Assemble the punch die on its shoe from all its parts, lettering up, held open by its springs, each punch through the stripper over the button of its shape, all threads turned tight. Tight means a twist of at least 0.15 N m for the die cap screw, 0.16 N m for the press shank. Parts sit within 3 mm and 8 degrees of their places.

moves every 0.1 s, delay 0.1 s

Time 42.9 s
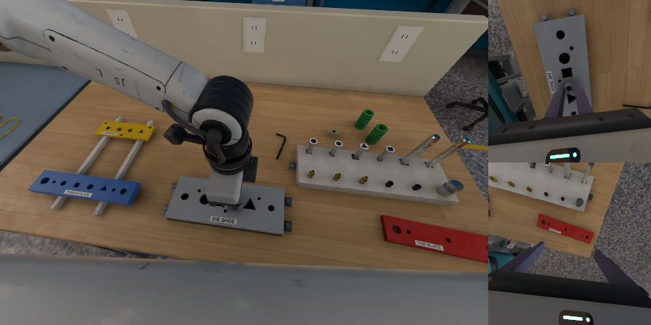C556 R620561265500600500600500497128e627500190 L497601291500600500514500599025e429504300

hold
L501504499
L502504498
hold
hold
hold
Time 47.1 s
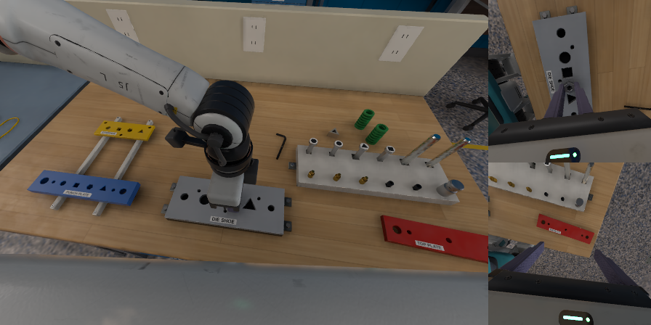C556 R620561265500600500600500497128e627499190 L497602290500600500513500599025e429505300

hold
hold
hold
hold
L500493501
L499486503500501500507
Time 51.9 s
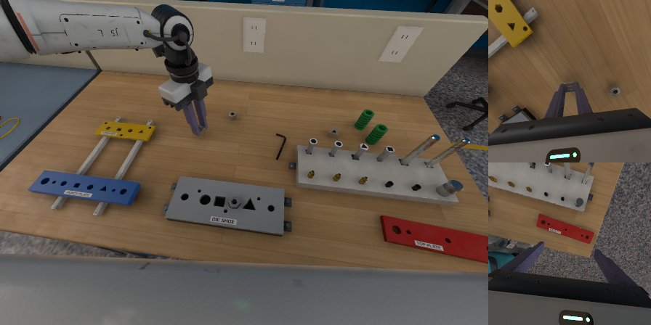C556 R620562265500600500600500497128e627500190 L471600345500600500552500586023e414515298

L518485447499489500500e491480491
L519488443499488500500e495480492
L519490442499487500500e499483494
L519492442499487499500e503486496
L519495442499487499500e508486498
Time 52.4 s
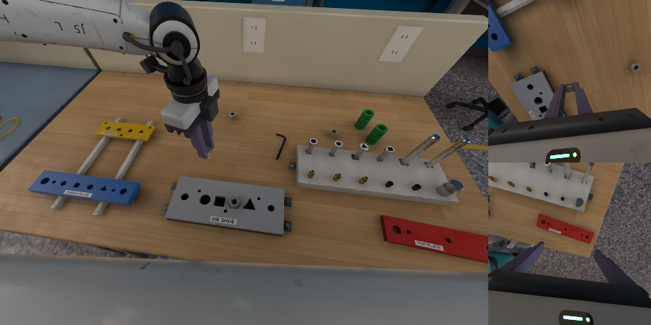C556 R620562265500600500600500497128e627500190 L481593316500600501531499595023e411505294

L518497446499488500500
L516500454499490500500
L511508469498494500500
L506516484498497500500
L502516494
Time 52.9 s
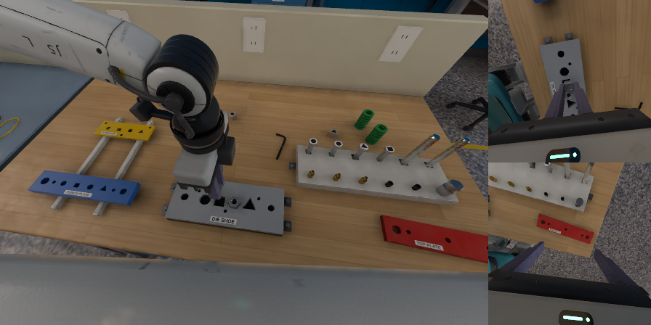C556 R620562265500600500600500497128e627500190 L488594292500600500514500599023e418502296

L501511499500499499500
L500505500
hold
hold
hold
L500502501
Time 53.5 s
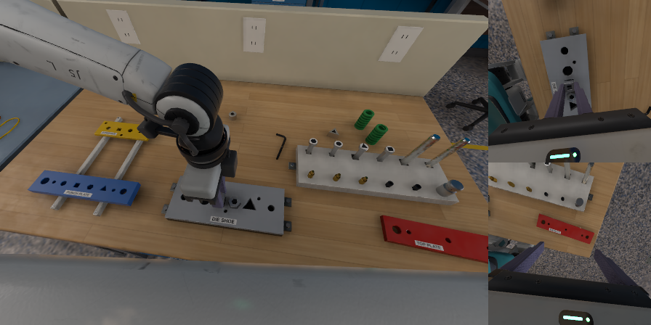C556 R620562265500600500600500497128e627500190 L489598291500600500513500599023e419503296

L500505501
L500506500
L500506500
L500504500
hold
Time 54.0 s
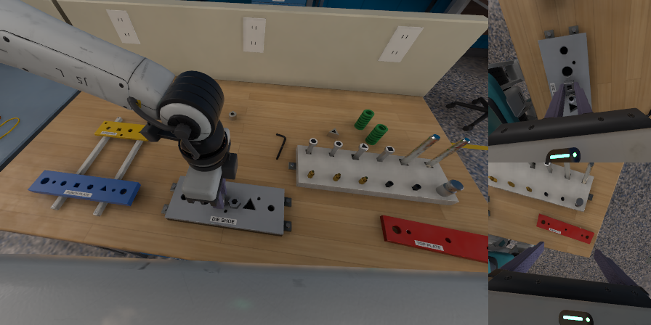C556 R620562265500600500600500497128e627500190 L489600292500600500513500599023e419505297

L500502500
hold
L500503500
L500506500
L500510500
L500514500
L500515500e505505503
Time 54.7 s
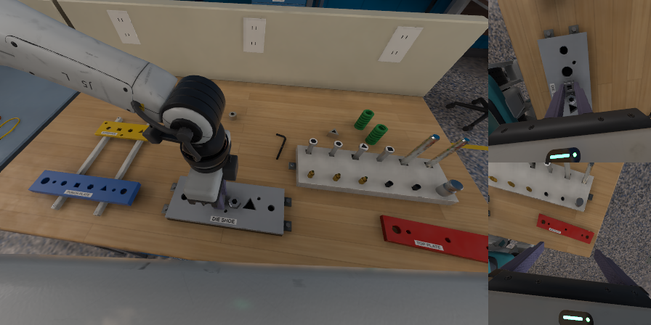C556 R620562265500600500600500497128e627500190 L489602292500600500513500599023e420506298

L500513500
hold
L500513500
hold
L500512500
L500505500
L500499500
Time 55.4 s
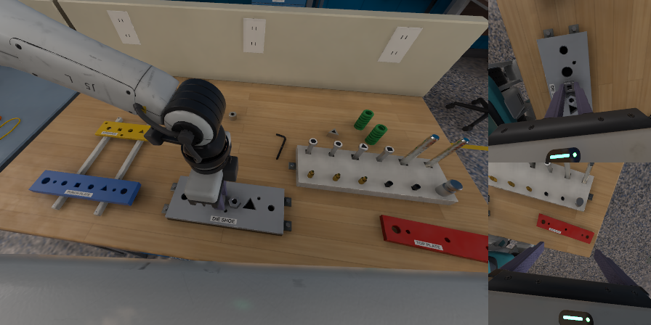C556 R620562265500600500600500497128e627500190 L489603292500600500513500599023e420505298

L500498500
hold
hold
hold
L500500500500500500500
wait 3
L500500500500500500515
hold
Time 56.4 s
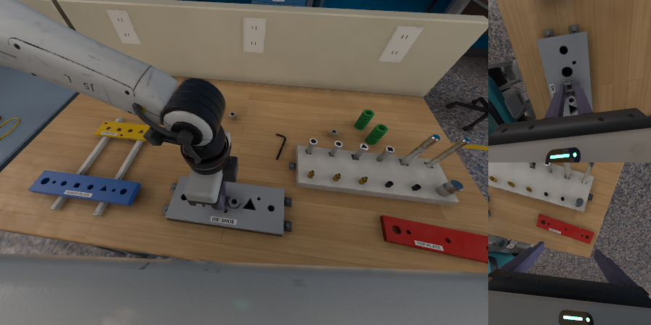C556 R620562265500600500600500497128e627500190 L489602292500600500513500599023e420505298

hold
hold
hold
hold
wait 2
L500493500
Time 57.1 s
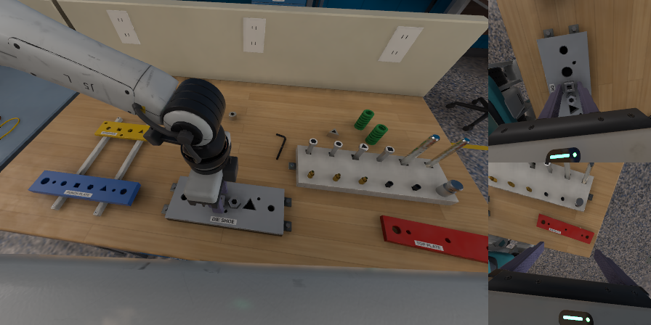C556 R620562265500600500600500497128e627500190 L489602292500600500513500599038e420505298

L500485502500500500508
L500481511
L501483522
L502488537
L503493549
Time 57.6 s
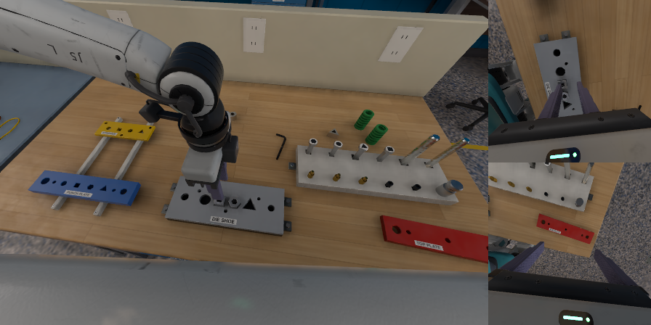C556 R620562265500600500600500497128e627500190 L489594302500600500513500599046e418503296

L503496555
L503497557e513506506
L503498558
L503500558
L504503558
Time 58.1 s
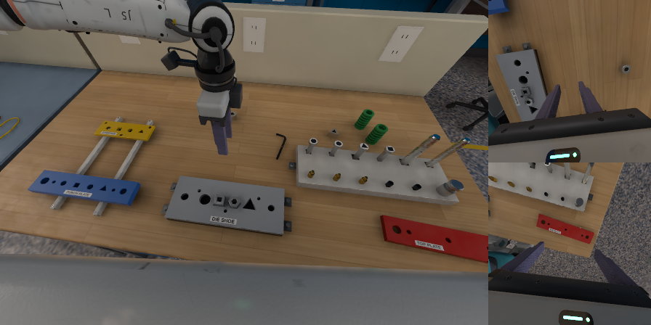C556 R620561265500600500600500497128e627500190 L491592333500600499513501599046e425508300

L504505558
L503506554
L503506550
L503508544
L503510537
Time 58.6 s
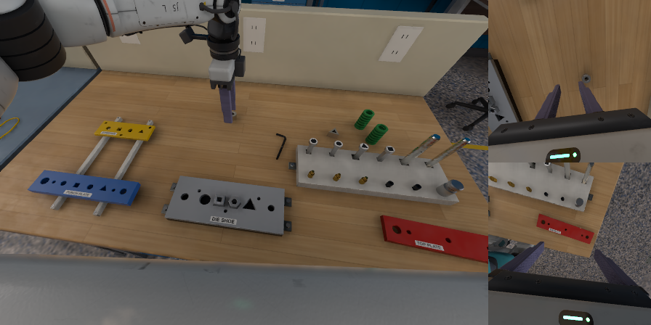C556 R620561265500600500600500497128e627500190 L492595361501600499513501599046e444519305

L502512528
L501514516
L501513507
hold
hold
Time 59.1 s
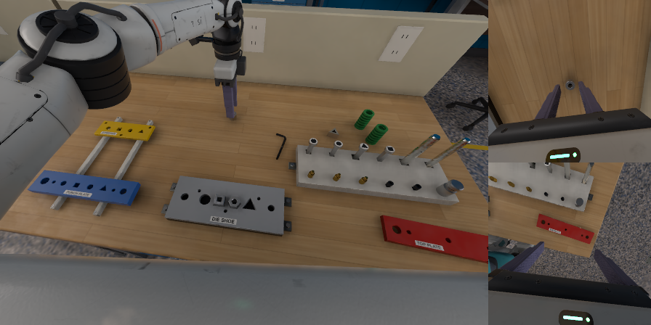C556 R620561265500600500600500497128e627500190 L493601369500600499513501599046e456527304

hold
hold
L500505501
L500510501
L501512501
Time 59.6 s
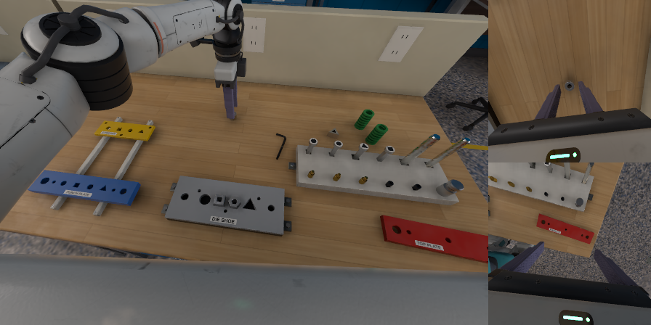C556 R620561265500600500600500497128e627500190 L493602369500600500513500599046e456527304

L500510501
L500506500
hold
hold
L501500500500500500460
L501500500500500500460
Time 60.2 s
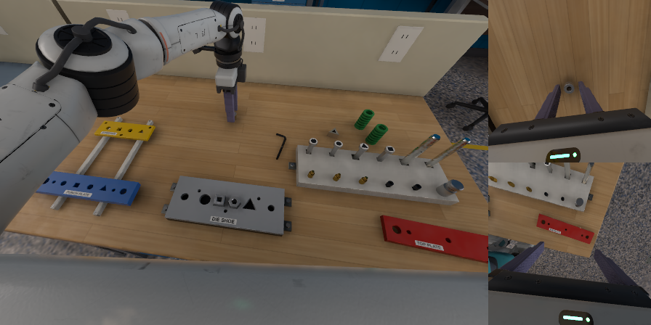C556 R620561265500600500600500497128e627500190 L493606370500600500513500599046e457530304

L500500499500500500460
hold
L500500500500500500460
L500500500500500500475
L500500500
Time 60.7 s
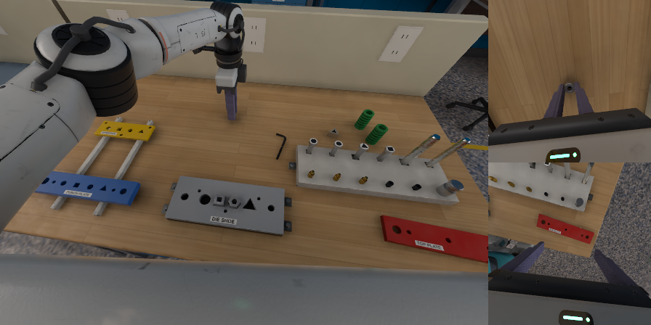C556 R620562265500600500600500497128e627500190 L493606369500600500513500599025e457530304

hold
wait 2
L500493499
L500486496
L497484487
L495486476
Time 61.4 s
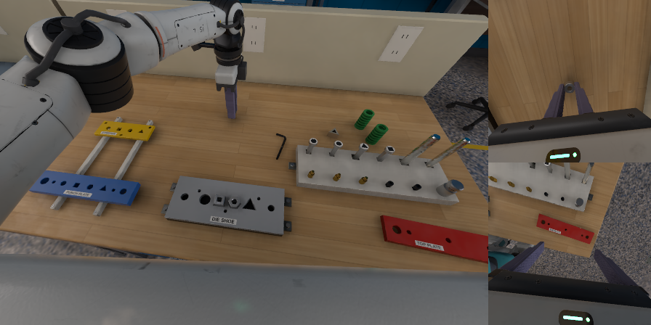C556 R620562265500600500600500497128e626500190 L493602368500600500513500599025e451525305

L494487469
L493488460e460475496
L492488453e460474492
L490489446e462477490
L489489441e462480487
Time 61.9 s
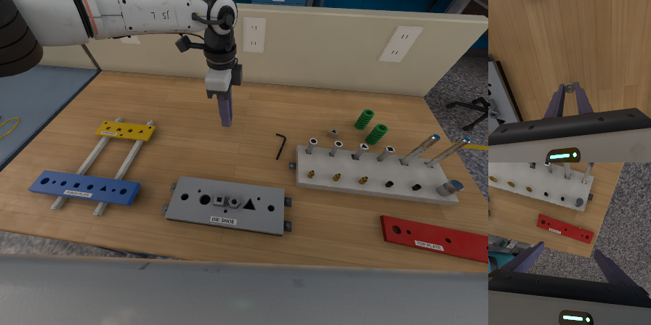C556 R620562265500600500600500497128e627500190 L489595347500600501513499599025e428512302

L489491439e467481486
L489493439
L489496439
L488498439
L489499442
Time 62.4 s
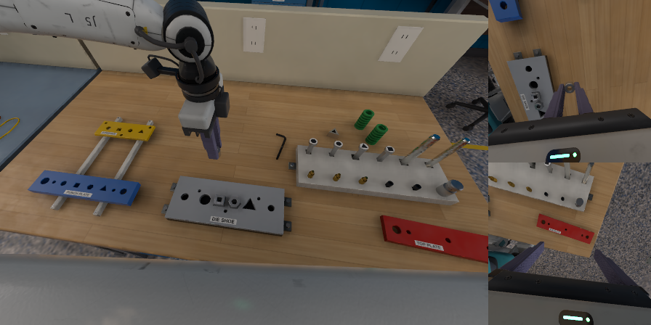C556 R620562265500600500600500497128e627500190 L483591313500600501513499599025e412503294

L491500448e488491490
L493507463e495495495
L496516480
L499517492
L500512497
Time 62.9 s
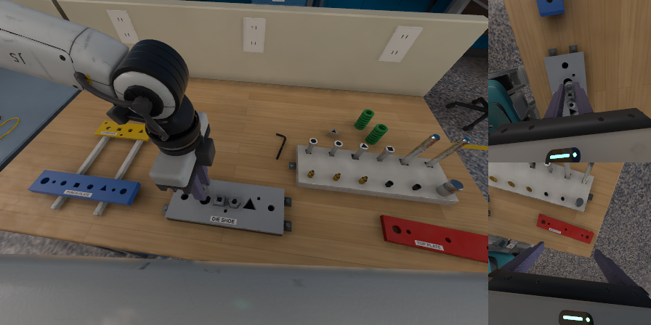C556 R620562265500600500600500497128e627500190 L479596293500600500513500599025e409503292

L500506500
hold
hold
hold
L500502500
L500504500
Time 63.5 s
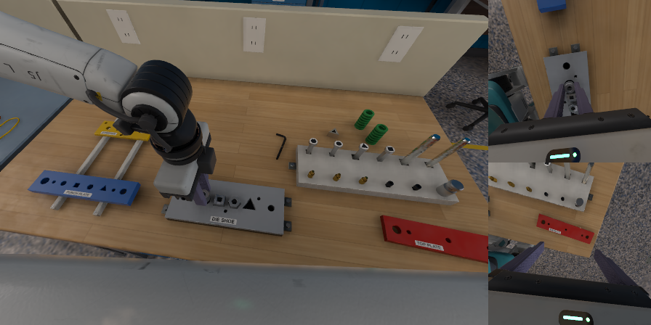C556 R620562265500600500600500497128e627500190 L479598293500600500513500599025e409504293

L500506500
L501507500
hold
hold
L501506500
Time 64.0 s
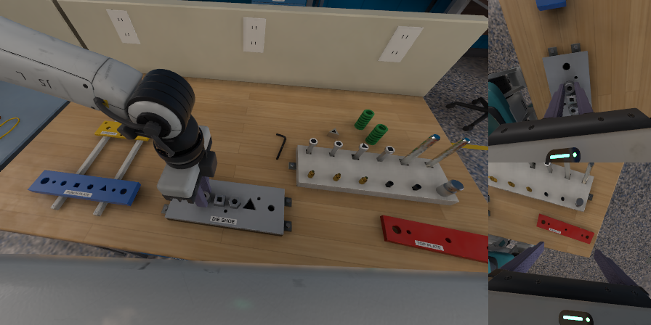C556 R620562265500600500600500497128e627500190 L480600293500600500513500599025e410505293

L501510500
L501513500
L501515500
L500514500
hold
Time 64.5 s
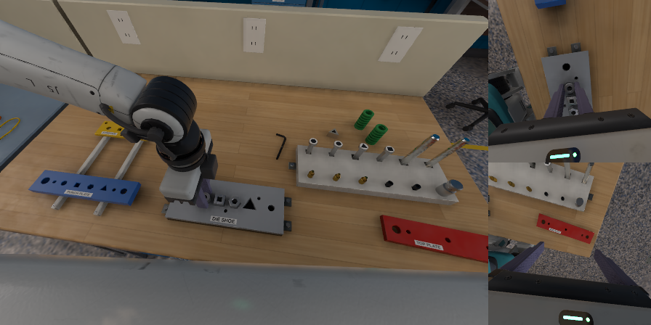C556 R620562265500600500600500497128e627500190 L480603293500600500513500599025e410506294

hold
L500504501
L500499501
L500498500
hold
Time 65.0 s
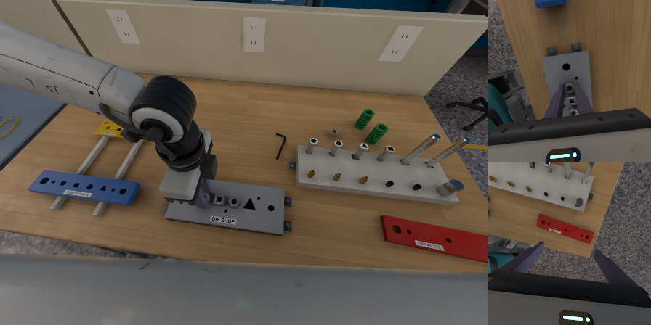C556 R620561265500600500600500497128e627500190 L479602293500600500513500599025e410506294

hold
hold
L500500500500500500500
hold
hold
hold
L500500500500500500515
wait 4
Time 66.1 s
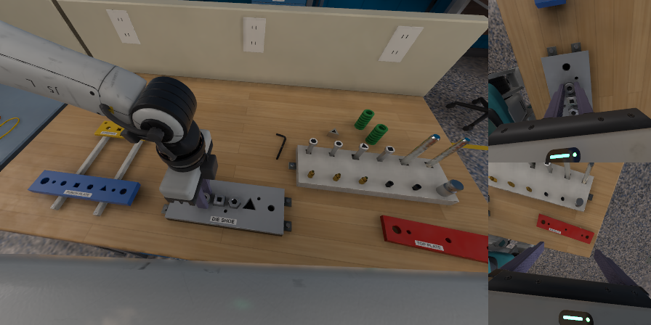C556 R620562265500600500600500497128e627500190 L479603293500600500513500599039e410506294

hold
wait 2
R496501506500498500460 L500492500
R493502511500495500460 L500484501
R496502509500496500460e511513511 L500488501
R499501503e512522507
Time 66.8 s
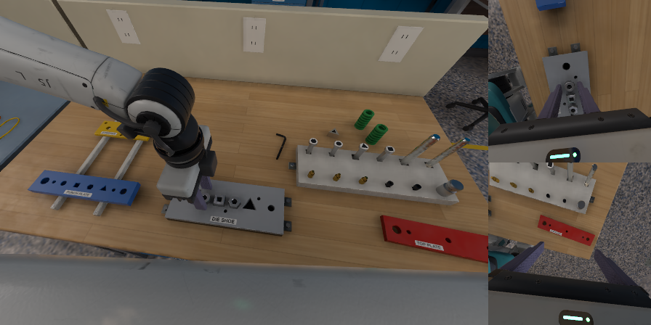C556 R618562267500600500600500501118e630502194 L480598293500600500513500599040e409504293

R500500500500500500460e510521505
R500500500500500500460e509520505
R499500502500500500479e510522508 L499500500500500500540
R492503515500494500500e515524527 L492493506
R483506533500487500500e520527551 L483485515
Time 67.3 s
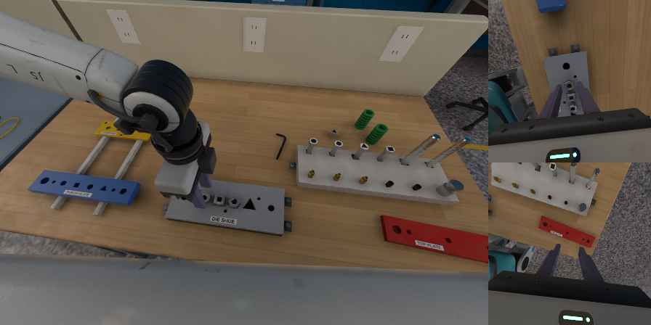C556 R618562268500600500600500502046e634512196 L479598293500600500513500599040e409504293

R475507546499482500500 L471484526
R472508550500480500500 L460488534
R475509545500483500500 L461493532
R480507535500486500500 L468495525
R483505530501487500500e494502535 L473495522e486502488
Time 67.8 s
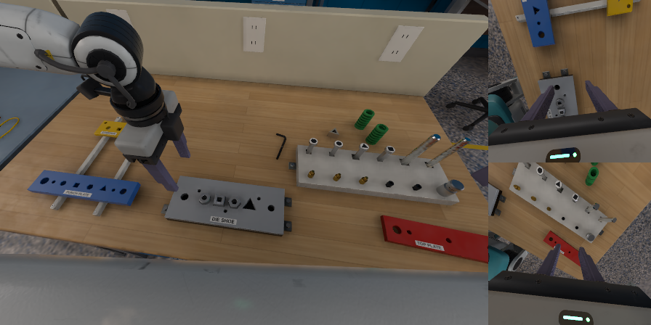C556 R605566292500600499594501534046e640533238 L462591308501600500513500599080e392507281

R483506532501487500500e492499533 L471495524e487502488
R478510541501484500500e487503542 L463495531e485506487
R473514550500481500500e483499546 L455496538e487508489
R471516552501479500500e480495545 L452498540e490505491
R472518551501479500500e476499544 L452500539
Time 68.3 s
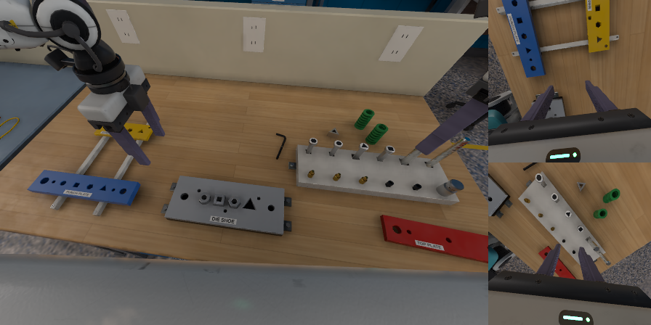C556 R593571315500600499579501561046e632532261 L441588325500600499513501599080e385509275

R473519551501480500500e472504543 L453501539
R473520552501480500500e469507540 L454502539
R472521551501480501500e466505538 L457503537
R475522546501482501500 L463503532
R481523535502486500500 L474502522
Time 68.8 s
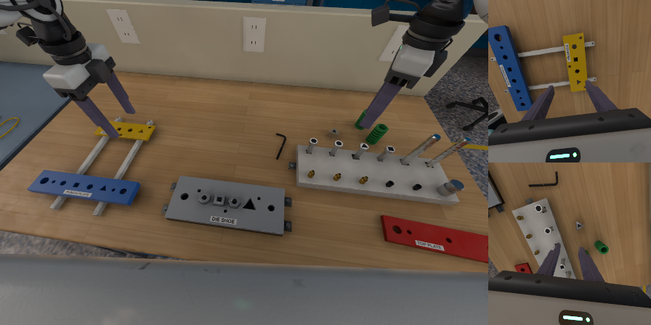C556 R579581340500600498553501585046e617534280 L418589343501600499513501599080e386512277

R488527523502491500500 L486500513
R495532511501496501500e495510502 L495499506
R499533503501499501500e501508499
R500526500
R499517499
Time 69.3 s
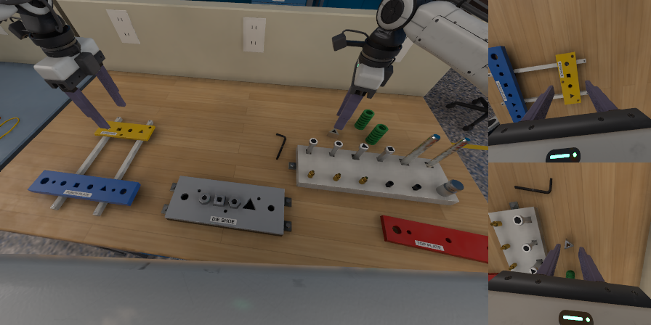C556 R573598351500600499539501592046e609539286 L410589350500600500513500599080e387514279

R500508500 L500500500
hold
hold
hold
R500504500
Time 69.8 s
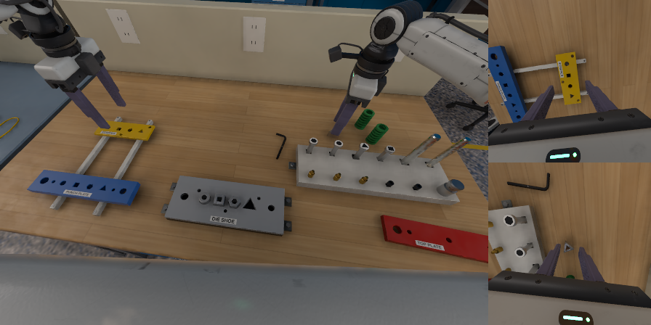C556 R573601351500600500539500592046e610540286 L410589350500600500513500599080e387513279

R500509500
R501511500500501500500
R500510499
R500506499
R500502500
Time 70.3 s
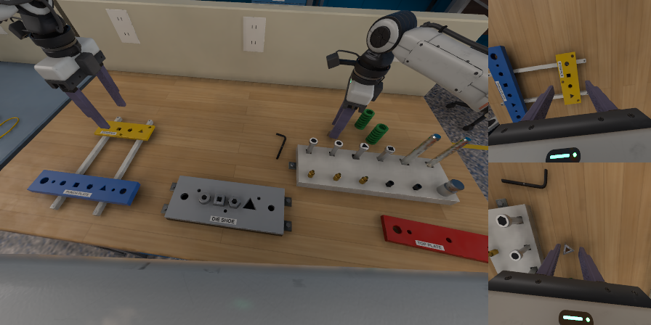C556 R573605351500600500540500592046e610542285 L410589350500600500513500599080e387513279

hold
R500500500500500500460
R500500500500500500460
R500500500500500500460
hold
R500500500500500500460
R500500500500500500473
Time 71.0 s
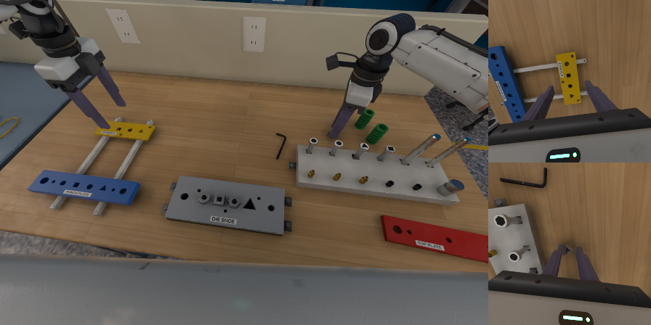C556 R573605351500600500540500592027e610542285 L410589350500600500513500599080e387513279

hold
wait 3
R499493500
R498485498
R490474491500499500500
R482466484500498500500
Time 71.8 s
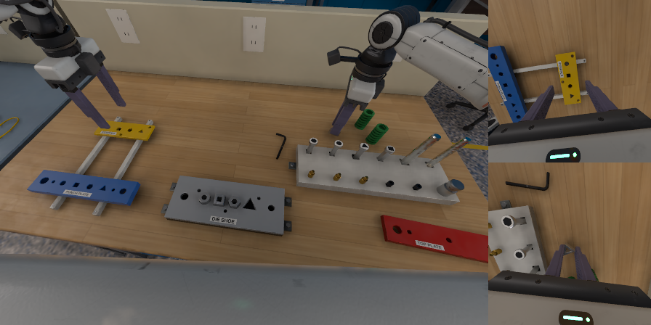C556 R571599349500600500540500592027e610540285 L410589350500600500513500599080e387513279

R474462477500497500500
R468464471499496500500
R463473466499495500500e498486503
R458483463499495500500e496484504
R456493461499495500500e491490507
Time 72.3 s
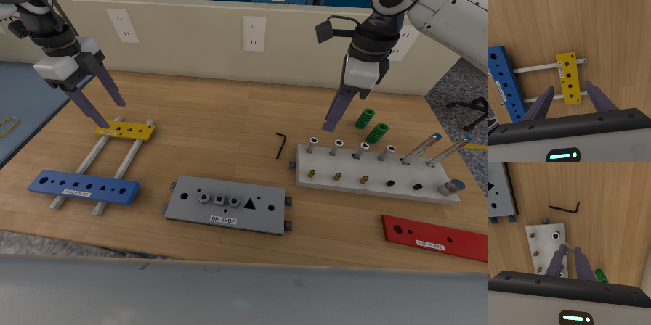C556 R556583335500600501533499594027e610533286 L410589350500600500513500599080e387513279

R455501460499495500500e489498508
R455506460499494501500e486495510
R456508460499494501500e482492512
R457509460499495500500e477497514
R456509461499495500500
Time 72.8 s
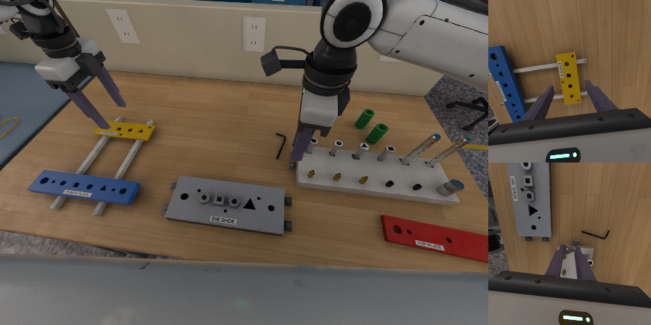C556 R531585313501600501523499597027e603530291 L410589350500600500513500599080e387514279

R456510462499495501500
R458511462499495501500
R464512467499496501500
R472513475500496501500
R484515486
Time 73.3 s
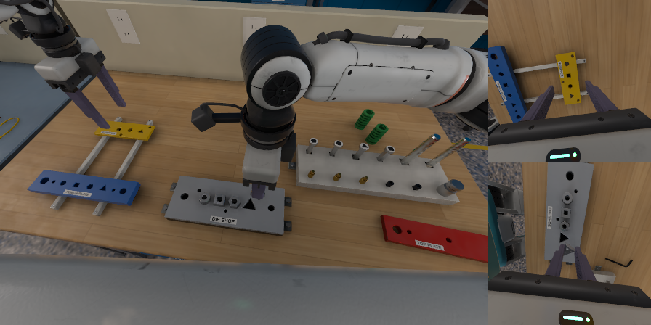C556 R508592292500600500514500599027e582533299 L410589350500600500513500599080e387513279

R494517495
R499513500
R500508501
hold
R501501500
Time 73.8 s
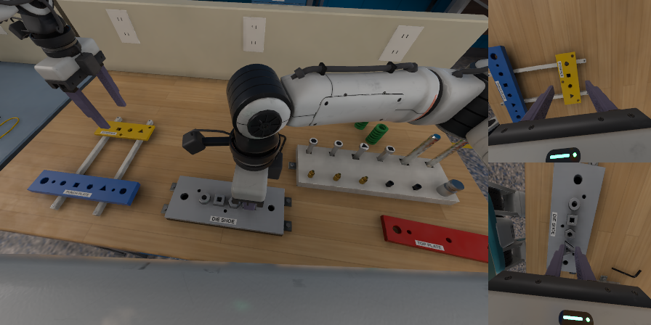C556 R507598290500600500513500599027e581536299 L410589350500600500513500599080e387514279

hold
hold
R500502500
R500504500
R500506500
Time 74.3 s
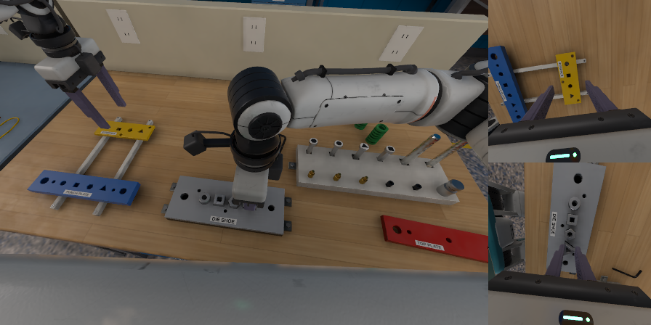C556 R507599290500600500513500599027e581537299 L410589350500600500513500599080e387514279

R500506500
R500504500
hold
hold
R501507500
R501511500
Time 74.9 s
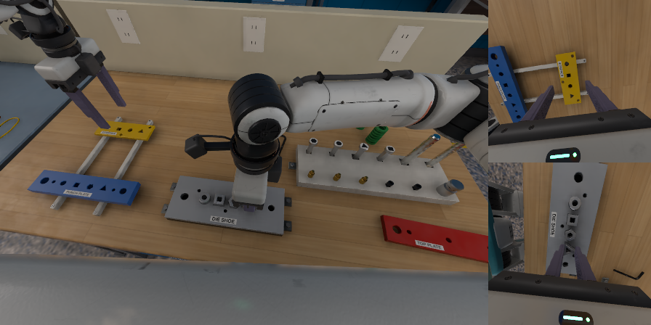C556 R507600290500600500513500599027e582538299 L410589350500600500513500599080e387514279

R501513500
R501516500
R501514500499500499500
hold
hold
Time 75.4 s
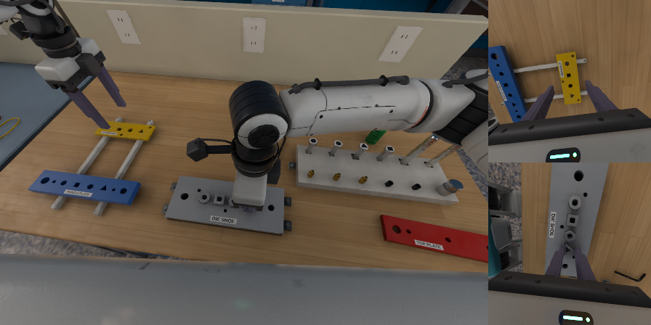C556 R507602291499600500513500599027e581539299 L410589350500600500513500599080e387514280

R501505500
R501499500
R501498500
hold
hold
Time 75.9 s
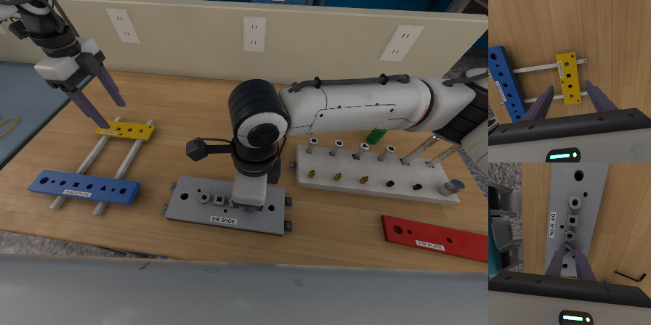C556 R507602290500600500513500599027e582539299 L410589350500600500513500599080e387513279

hold
R500500500500500500500
hold
hold
hold
R500500500500500500515
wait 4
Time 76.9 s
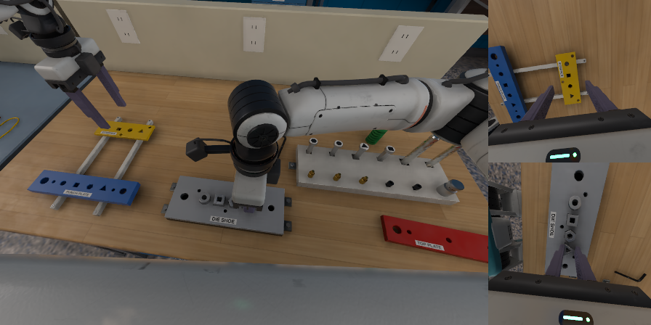C556 R507602290500600500513500599039e581539299 L410589350500600500513500599080e387513279

hold
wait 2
R501493500
R503485501500500500483
R510480504
R519478509
